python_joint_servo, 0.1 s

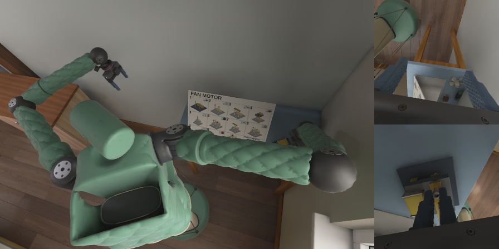R joints 55 137 -109 113 101 -41 -123, 23 -856 106, 0 0 -100, -100 -1 0, 10. L joints 92 36 -80 117 104 -90 -43, 622 8 383, -12 -17 -98, 82 -58 0, 90. Torso joints 904. Base. Camera -312 -313 1296, 49 1 -87, -24 -96 -15
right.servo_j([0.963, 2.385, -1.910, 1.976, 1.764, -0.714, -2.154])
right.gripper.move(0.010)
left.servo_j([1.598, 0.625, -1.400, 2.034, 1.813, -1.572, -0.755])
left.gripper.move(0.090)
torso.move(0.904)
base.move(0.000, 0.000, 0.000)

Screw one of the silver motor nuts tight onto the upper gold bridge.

right.servo_j([0.965, 2.378, -1.919, 1.974, 1.758, -0.705, -2.149])
right.gripper.move(0.008)
